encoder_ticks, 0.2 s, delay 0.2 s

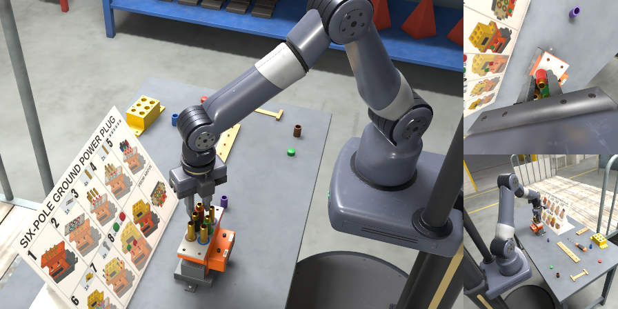R joints -38 41 80 0 59 83, 443 304 967, 0 0 -100, -71 -71 0, 27. Torso joints 541. Base. Camera 187 1100 1893, 17 -72 -68, -96 -27 4
1612,2515,2960,2048,2720,2996,27,541,0,0,2048

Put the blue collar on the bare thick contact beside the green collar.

1624,2476,2946,2049,2772,2985,27,541,0,0,2048
